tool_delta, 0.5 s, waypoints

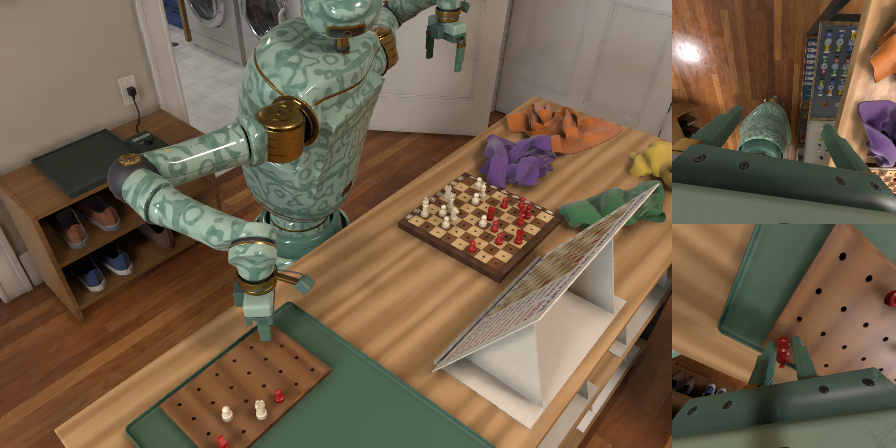R -154 814 680, 0 100 1, 4 1 -100, 24. L 294 683 1559, 0 100 0, 56 -1 -83, 110. Base. Camera 1630, -2 64 77, 100 3 0

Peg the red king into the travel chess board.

R500499508500500500500 L500500500
